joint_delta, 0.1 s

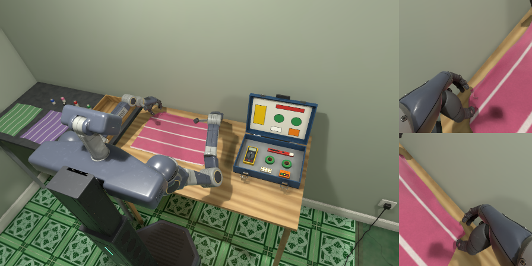R joints 26 48 -41 68 34 -59 -6, 680 -185 64, 16 5 -99, 94 30 17, 44, tips 15 18 125, 24 77 126, 6 76 126, -10 40 66, -22 39 59. L joints 33 55 -50 62 49 -55 -12, 692 221 68, 15 -6 -99, -92 34 -17, 44, tips 15 -17 124, 24 -76 125, 6 -76 125, -10 -40 66, -21 -39 59. Torso joints 547. Base. Camera -367 -630 1250, 60 32 -74, 37 -93 -10

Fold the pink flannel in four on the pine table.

R525471473589431412608501t500500500i500500500m500500500r500500500l500500500 L559464461619415422634501t500500500i500500500m500500500r500500500l501500499 B500500500
